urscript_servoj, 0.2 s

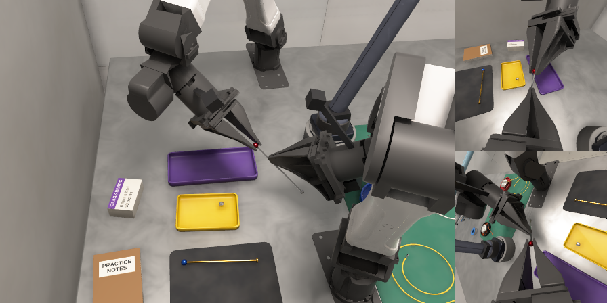R joints 51 25 92 69 42 113, 178 89 123, -63 41 -66, 76 51 -40, 9. L joints 119 -19 151 59 146 -86, 143 109 103, 78 -30 -55, -45 -88 -15, 2. Camera 303 583 635, -11 -68 -72, -99 16 0
servoj([0.8878, 0.4432, 1.6126, 1.2080, 0.7336, 1.9772]) # right
rq_move(225) # right
servoj([2.0756, -0.3274, 2.6398, 1.0279, 2.5400, -1.5070]) # left
rq_move(249) # left

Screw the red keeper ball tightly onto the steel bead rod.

rq_move(134) # right
rq_move(255) # left
